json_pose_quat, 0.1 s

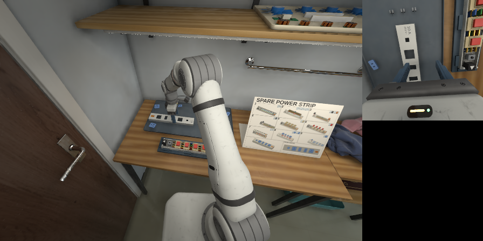R 608 211 91, -2 -11 -99, -99 13 1, 69. Base. Camera 2 153 726, 67 2 -74, 4 -100 0
{"arm": {"position": [0.608, 0.211, 0.091], "rotation": [0.045, 0.659, -0.750, 0.033], "gripper": 0.069}, "base": [0.000, 0.000, 0.000]}

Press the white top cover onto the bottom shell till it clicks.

{"arm": {"position": [0.645, 0.236, 0.080], "rotation": [0.014, 0.660, -0.751, 0.009]}}
